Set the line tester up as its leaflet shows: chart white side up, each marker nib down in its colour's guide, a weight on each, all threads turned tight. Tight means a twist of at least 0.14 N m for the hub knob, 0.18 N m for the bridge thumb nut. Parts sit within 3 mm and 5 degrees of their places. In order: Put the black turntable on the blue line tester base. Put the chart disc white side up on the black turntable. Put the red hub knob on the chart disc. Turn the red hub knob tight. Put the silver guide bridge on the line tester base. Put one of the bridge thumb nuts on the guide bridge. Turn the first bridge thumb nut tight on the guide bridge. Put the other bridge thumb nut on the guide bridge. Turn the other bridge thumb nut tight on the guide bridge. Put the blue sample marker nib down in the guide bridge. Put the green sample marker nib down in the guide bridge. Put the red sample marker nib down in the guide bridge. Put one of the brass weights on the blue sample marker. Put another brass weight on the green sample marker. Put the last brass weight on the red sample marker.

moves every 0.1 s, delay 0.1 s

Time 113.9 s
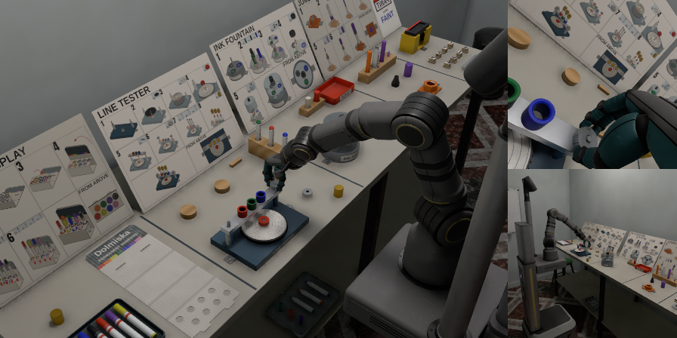C539 R514748544500600499448501586019t511523604i522554605m506556605e578656481

R500499501501532500500
R500499501501531500500
R500499501500531500500t506530488
R500499501500529500500
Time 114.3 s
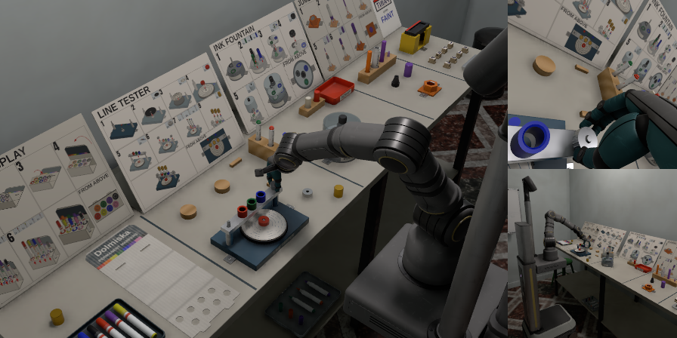C539 R514747544500600500485500599019t511523604i522554605m506556605e569662469

R500499501500520500500
R500499501500510500500
Rt507530487
hold
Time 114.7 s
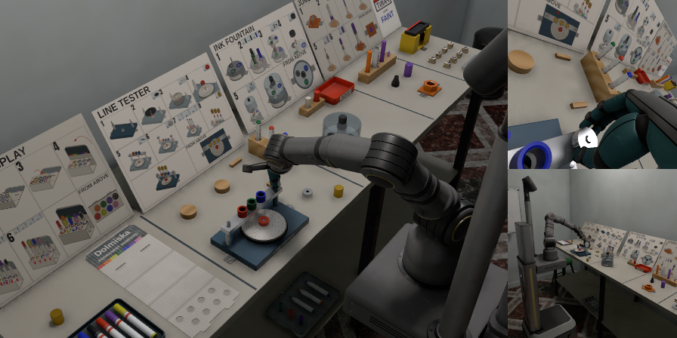C539 R513747544500600500507500600019t511523604i522554605m506556605e562667465

hold
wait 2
R501498501t508530487m498485493
hold
hold
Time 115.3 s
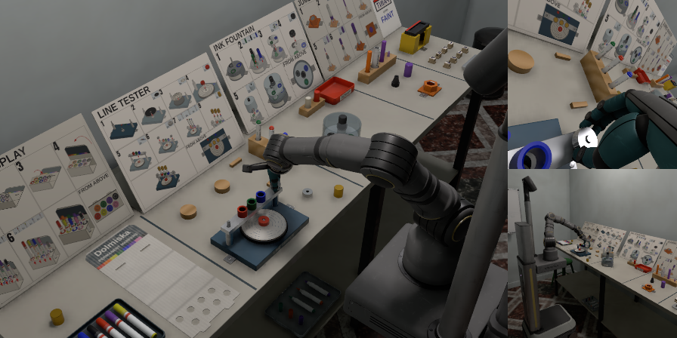C539 R514747544500600500507500600019t512523604i522554605m506556605e562667465

Rt505523491i497488496m500489495
Rt501508498i499496499m501497499
Rt499500500i500501500m501501500
Rt499499500i500501500m501502500
R500499501t499499500i500502500m500502500
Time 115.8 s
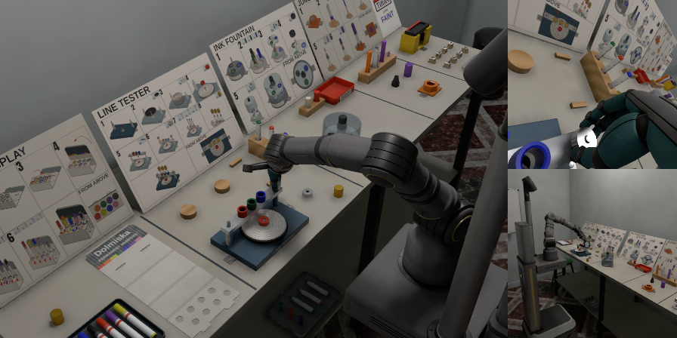C539 R514747544500600500507500600021t513522605i522555606m505556605e563667465

Rt500499500i500502500m500503500
Rt500497499i500504499m500504500
Rt500496499i500503500
Rt500497500m500501500
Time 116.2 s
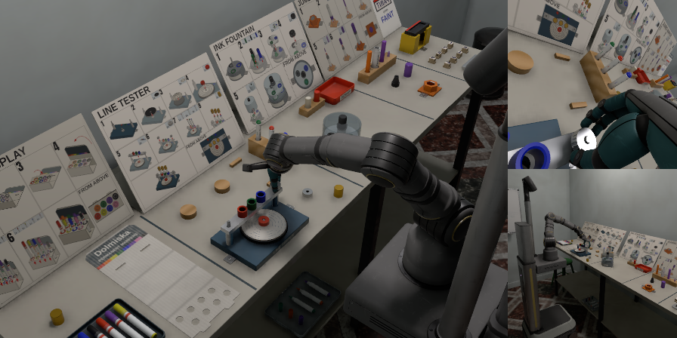C539 R514747544500600500507500600027t513519605i522558605m505560605e563667465

Rt500499500i499501500m500499500
R500500501500497500500t500501500
R500500501500482500500
R501500501500466500500t500502500i499500500
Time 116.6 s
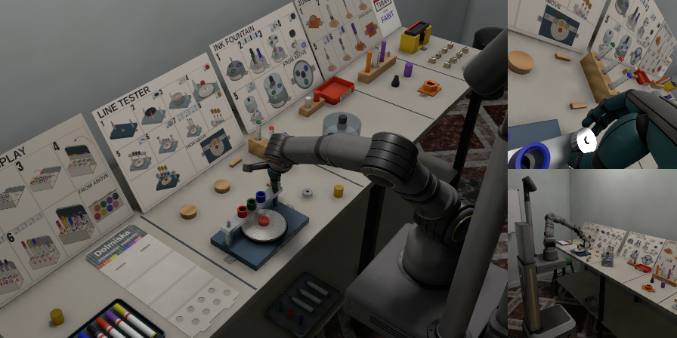C539 R513747544500600500505500600030t512517604i521560605m505560605e563667465

R502500501499453500500
R501501500499450500500
R500500501499455500500
R500499501500462500500
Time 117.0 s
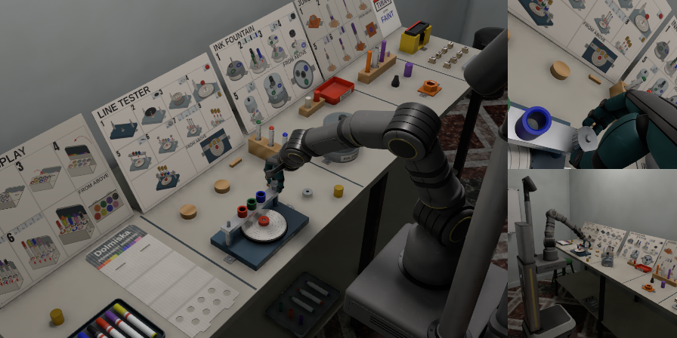C539 R514748544501600499453501588028t513519604i520560605m505560605e574658475

R500497501500467501500
R501497501500476501500
R500497501500487501500
hold
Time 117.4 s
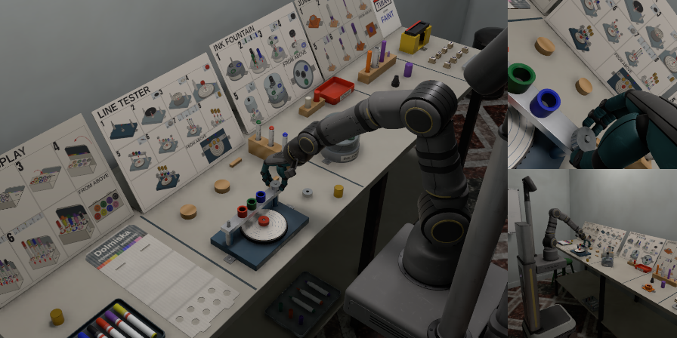C539 R514747544500600500424500565028t513519604i520560605m505560605e584654488

Ri500499500m500499500
Rt500504500i500495500m500495500
hold
Rt500505500i500495500m500495500
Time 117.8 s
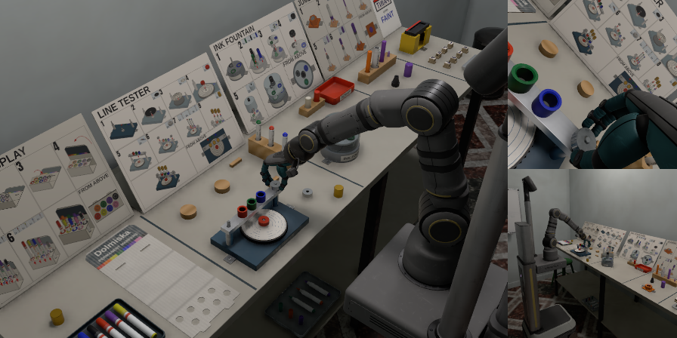C539 R514747544500600500423500563025t513520604i520557605m505557605e585654489

Rt500501500i500499500m500499500
Rt501513497i499494499m500494498
Rt502523492i498489496m500489495
Rt503529488i498486495m500486493
Rm500487494
R500500501500507500500t504529488i498486495m499486494
R500500501500517500500
